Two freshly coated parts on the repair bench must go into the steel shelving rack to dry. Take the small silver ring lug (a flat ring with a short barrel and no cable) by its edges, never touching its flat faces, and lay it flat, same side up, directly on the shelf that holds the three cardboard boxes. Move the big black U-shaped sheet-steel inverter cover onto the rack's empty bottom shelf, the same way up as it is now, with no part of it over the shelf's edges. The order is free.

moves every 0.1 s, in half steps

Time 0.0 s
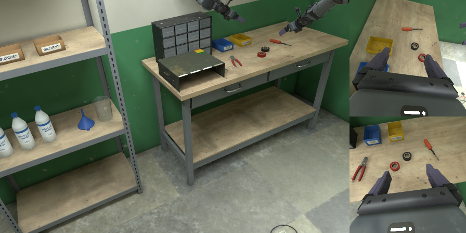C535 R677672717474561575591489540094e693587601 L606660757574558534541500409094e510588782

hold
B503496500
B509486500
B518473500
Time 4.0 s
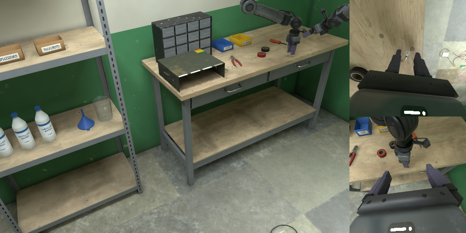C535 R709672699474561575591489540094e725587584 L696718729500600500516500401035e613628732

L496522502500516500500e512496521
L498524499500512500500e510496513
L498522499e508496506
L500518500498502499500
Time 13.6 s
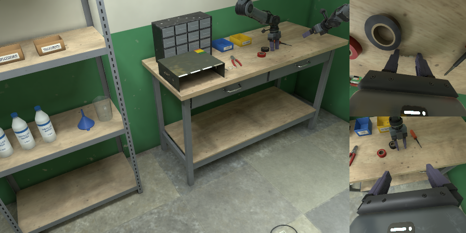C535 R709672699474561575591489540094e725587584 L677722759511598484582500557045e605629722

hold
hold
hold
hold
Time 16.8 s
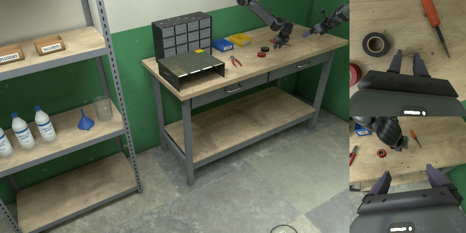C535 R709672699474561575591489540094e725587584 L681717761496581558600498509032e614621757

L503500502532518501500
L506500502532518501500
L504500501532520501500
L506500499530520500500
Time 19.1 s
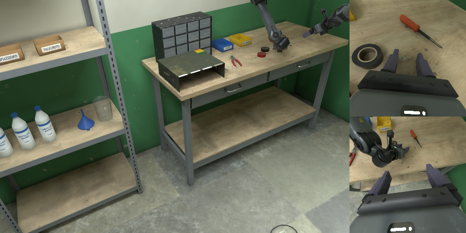C535 R709672699474561575591489540094e725587584 L683718761517550585598502479048e632620748

L499474504488518513500
L499474502485522516497
L499478502484526518500
L497488500484526518500
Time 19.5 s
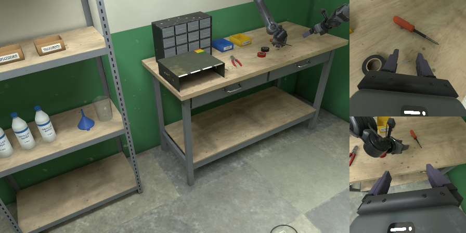C535 R709672699474561575591489540094e725587584 L683713761524562575592511461048e629614764

L496494499484526518500
L496498499484526518500e464484541
L496500499483526520497
L494502498483526520500
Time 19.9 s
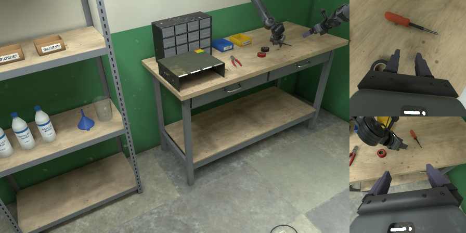C535 R709672699474561575591489540094e725587584 L681713761528574561580517442042e622610774

L497500498482526517497
L496500499482526517500
L494500498483526520497
L494498498483526520500
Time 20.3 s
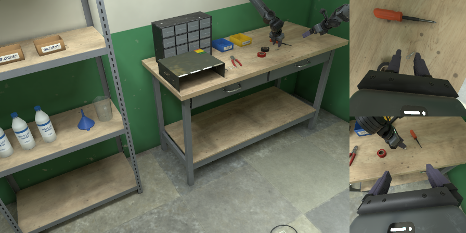C535 R709672699474561575591489540094e725587584 L681712760527585545564519426036e614607780

L494500498484526518500
L496502499484526518500
L498506499483526520500
L500508500483526520500
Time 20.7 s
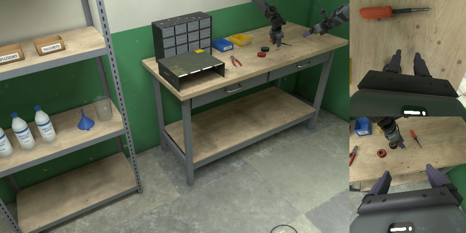C535 R709672699474561575591489540094e725587584 L680713760522593529545517412036e610605782

L500508500481526518500
L500508500483526520500
L500508500483526520500
L501508498483526520500
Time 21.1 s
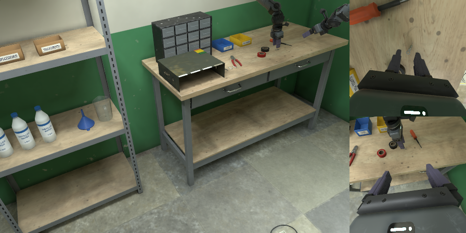C535 R709672699474561575591489540094e725587584 L680715760512598513524510403036e613604783

L500506500484524518500
L500506500485524516500
L499504502486520515500
L500504500490514510500
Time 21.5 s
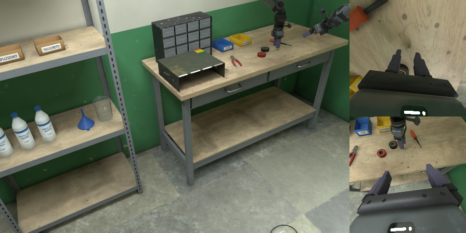C535 R709672699474561575591489540094e725587584 L680716760502600501507501400036e620603782

L500502500495508506500
hold
hold
hold
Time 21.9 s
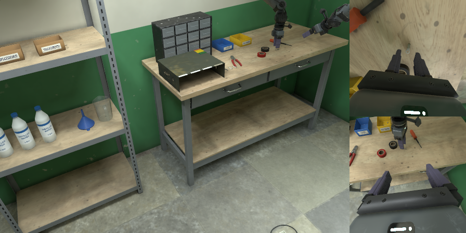C535 R709672699474561575591489540094e725587584 L679716760500600500505500400036e622603781

L499510502500500500497
L500518503
L500524500
L500524500500498497497
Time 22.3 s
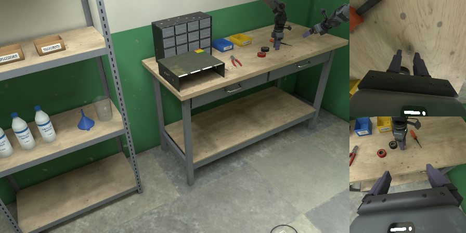C535 R709672699474561575591489540094e725587584 L680720761500600500505500400030e623604780

L500522500
L499516502500500500500
L500508500
hold
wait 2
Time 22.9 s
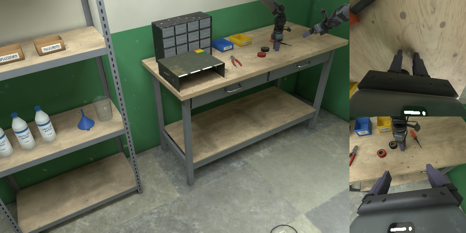C535 R709672699474561575591489540094e725587584 L679723761500600500506500400030e623605778

L501502498500500500497
hold
hold
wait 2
L501502498500500500497
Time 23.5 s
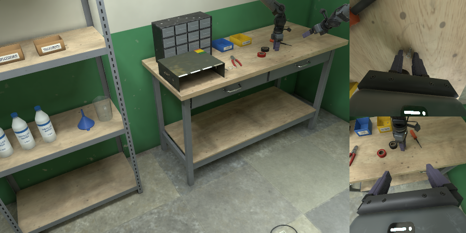C535 R709672699474561575591489540094e725587584 L680723761500600500506500400024e624605778

hold
L500502500500500500497
hold
L498502499500500500497
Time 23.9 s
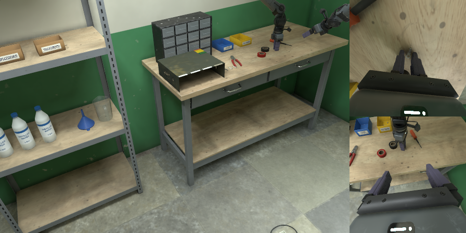C535 R709672699474561575591489540094e725587584 L680723761500600500506500400018e624605778

hold
L498502499500500500497
hold
L500502500500500500497
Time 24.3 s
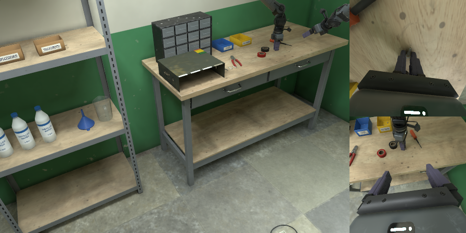C535 R709672699474561575591489540094e725587584 L680723761500600500506500400013e623605778

hold
L500502500500500500497
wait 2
L498500499
L496484502501498498500
L495464506
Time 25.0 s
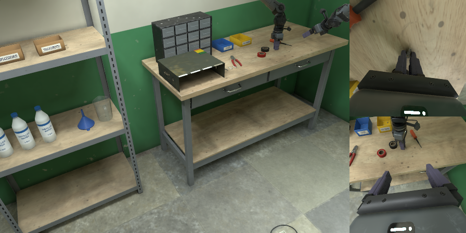C535 R709672699474561575591489540094e725587584 L679720761501600500506500400013e623605779

L493444512502496494500
L493432512503492490500
L490430513505486486500
L493432512506480482500
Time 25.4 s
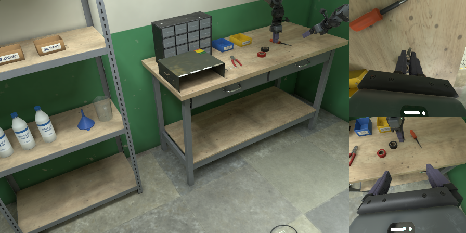C535 R709672699474561575591489540094e725587584 L678706764509599504514503401013e613599788

L494434511507476478500
L496436512508476476500
L496438512508476476500
L498442513509476474500
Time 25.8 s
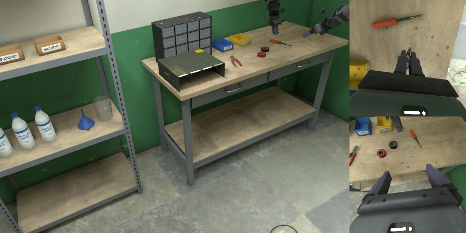C535 R709672699474561575591489540094e725587584 L677691766526596513533504406013e600592794

L496448515509476474500
L495454514509476474500
L495456514509476474500
L495458514508478476500
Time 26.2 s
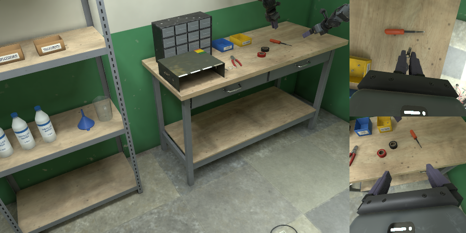C535 R709672699474561575591489540094e725587584 L675681769540588525550502414013e590586797

L496466512506482482500
L497476508505486486500
L499486504503492492500
L499496502
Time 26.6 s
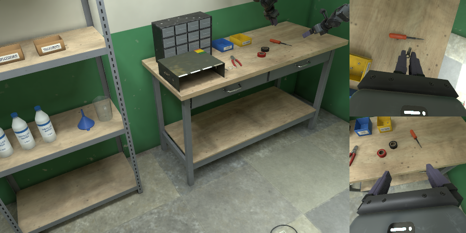C535 R709672699474561575591489540094e725587584 L675676771544584531558500418013e586583797

hold
hold
hold
Le512492507
Le523482512
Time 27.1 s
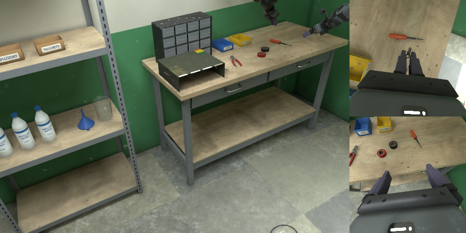C535 R709672699474561575591489540094e725587584 L675677771544584531557500418013e587583798

Le526480515
Le528480513
Le526482512
Le526480512
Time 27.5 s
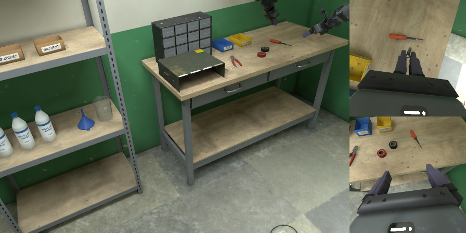C535 R709672699474561575591489540094e725587584 L675676771545584531558500418013e593578801

Le529480512
Le530480510
Le531482508
Le531480508
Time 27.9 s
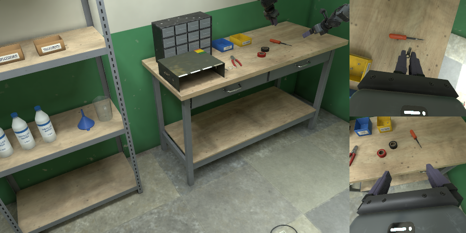C535 R709672699474561575591489540094e725587584 L675677771545584531558500418013e600574803

hold
hold
hold
hold
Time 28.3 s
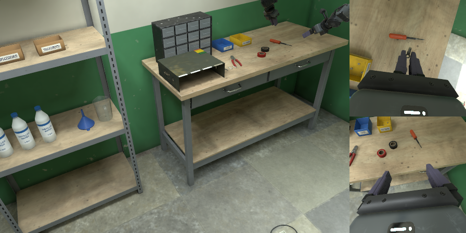C535 R709672699474561575591489540094e725587584 L675677771544584531557500418013e602572803

hold
B499500502
B494498508
B486495518
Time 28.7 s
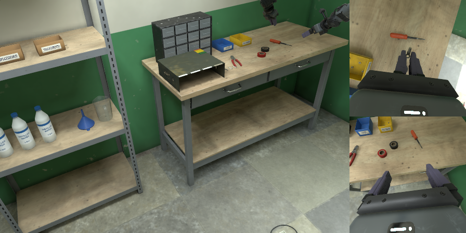C535 R707672699473561574590489542094e725587584 L672676771544584532559500419013e600572803

B478493528
B470490538
B464488547
B459485554
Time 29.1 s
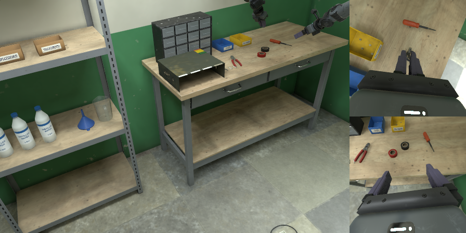C535 R692672699464561570584489553094e725587587 L648677765539584537568500427013e576572790

B454483561
B449481567
B445480572
B442479576
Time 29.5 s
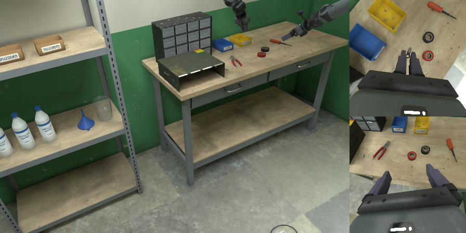C535 R667672694450561561572489569094e723587591 L611676750531584545582500443013e536572760

B441478578
B441477579
B441477579
B442478577
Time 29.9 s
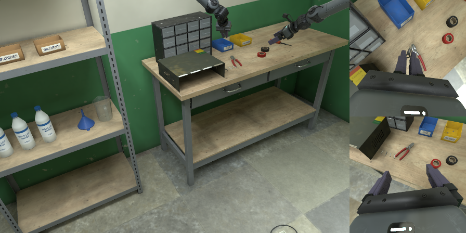C535 R641672683437561547553489584094e720587596 L572677723519584551593500465013e498572715

B444479574
B447480570
B451482565
B456484558
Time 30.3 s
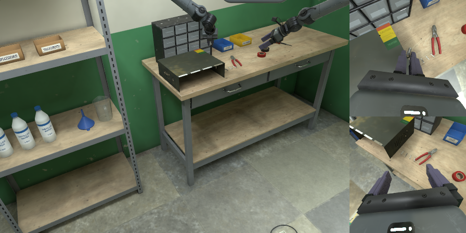C535 R621672668428561533534490593094e716587600 L545677693508584554599500485013e473572668

B462486551
B468489542
B474492533
B481494524
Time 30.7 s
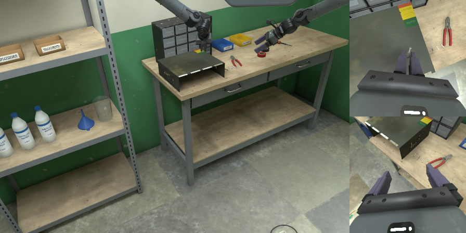C535 R611672657425561524523490597094e713587601 L533677673502584554600500497013e464572637

B489496514
B497500507
B500505509
B499512520
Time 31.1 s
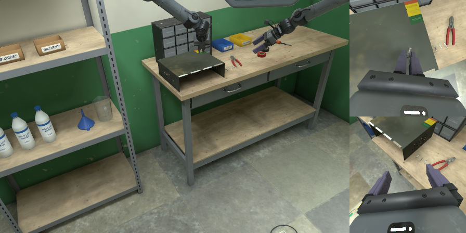C535 R607672657424561522519489598094e712587603 L529676670500584554600500500013e461572629

B497520534
B495527546
B494533556
B493537564
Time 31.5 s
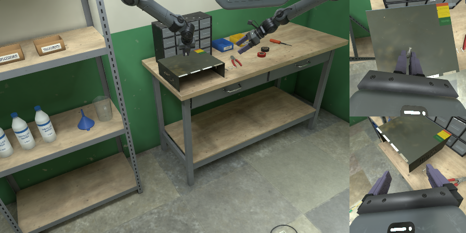C535 R581672658422561510505489599094e694587619 L501677659492584554599500515013e442572612

B492540570
B492542574
B492543575
B492542573
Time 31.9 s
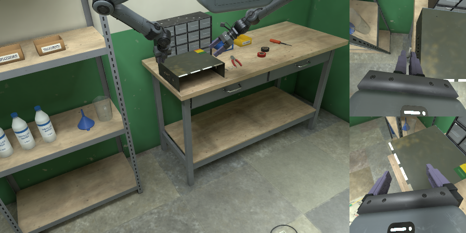C535 R540672653421561492482489598094e661587640 L463676636480584550593500537013e417572577

B492540570
B493536564
B495532555
B496526545
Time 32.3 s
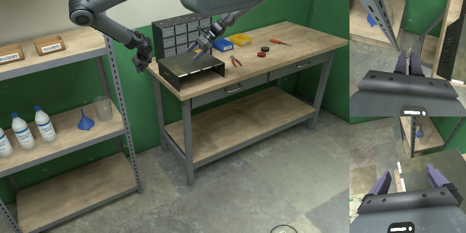C535 R509672642424561478464489593094e628587652 L436677611471584546584500553013e401572543

B497519534
B498512521
hold
hold
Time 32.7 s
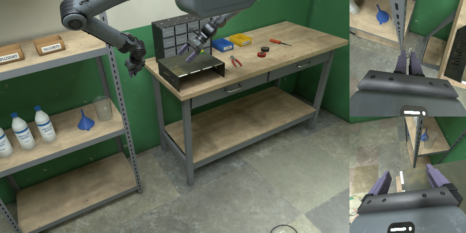C535 R501672637425561474459489591094e616587654 L429676603468584544582500558013e397572529

hold
hold
hold
hold
hold
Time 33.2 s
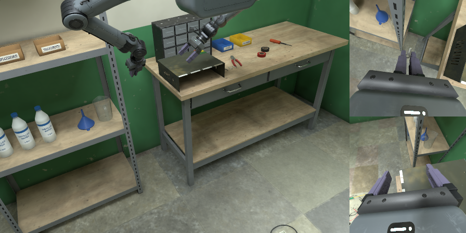C535 R501672638425561474460489591094e617587654 L430677603469584544582500558013e397572530

L480488493498498499500
L456476485498496496500
L434462478499494494500
L422454474498492493500
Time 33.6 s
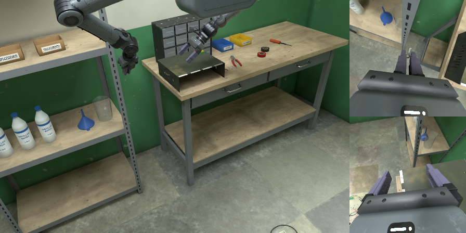C535 R501672637425561474460489591094e616587654 L419670599470585542579498561013e396566522

L413450470498492493500
L410448470499492492500
L410448467499492492500
L408446469496492492500
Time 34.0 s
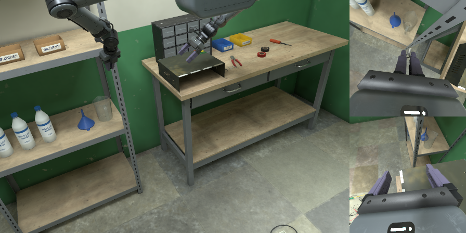C535 R501672637425561474460489591094e616587654 L399659593472588539575494566013e397555507

L410444473496492492500
L414442481498490493500
L424436495498490493500
L433428512496492492500
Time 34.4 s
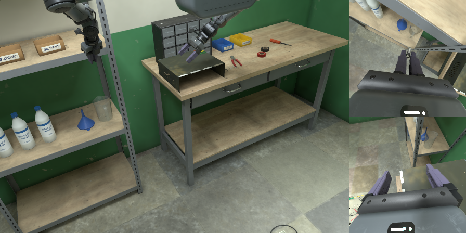C535 R501672637425561474460489591094e616587654 L381645590475590535570492571013e399548498

L441422528496490492500
L447426540494490491500
L450446553488492489500
L450468563484494488500e472502601
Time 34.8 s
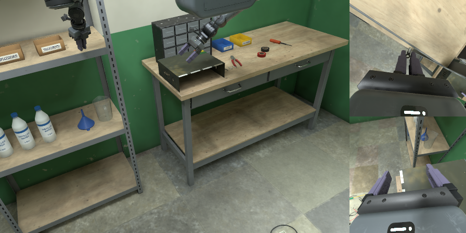C535 R501672637425561474460489591094e616587654 L370631600480594528565491576013e396548507

L456488569481496486500e476500619
L458502569479496484500e484500635
L466514559479496484500
L473518550480498487500
